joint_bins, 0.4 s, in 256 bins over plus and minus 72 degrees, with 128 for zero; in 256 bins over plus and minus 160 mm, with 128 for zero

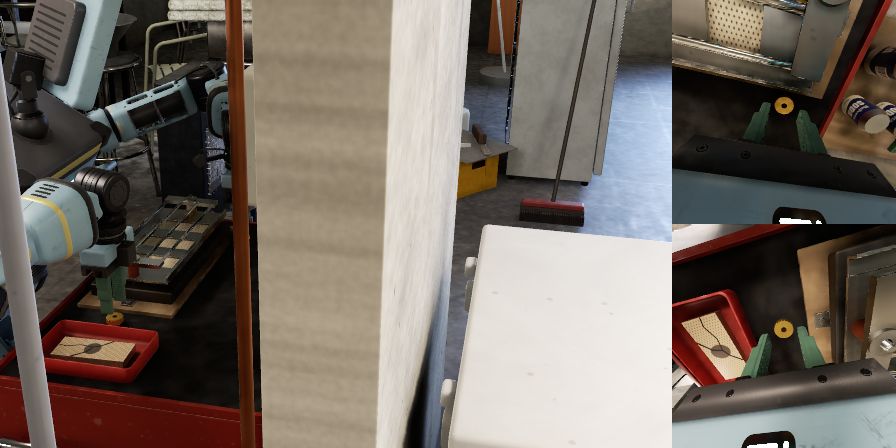R joints 132 55 -86 129 -74 97 -105, 380 -221 47, 0 0 -100, -1 100 0, 38. L joints 141 37 -102 104 108 -88 65, 489 162 49, -1 -1 -100, 0 100 -1, 38. Torso joints 386. Base. Camera 1052 -1462 798, -20 89 -40, 98 22 1

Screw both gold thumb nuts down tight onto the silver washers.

127 128 128 128 127 128 128 88 127 128 128 129 127 129 128 88 128 128 128 128
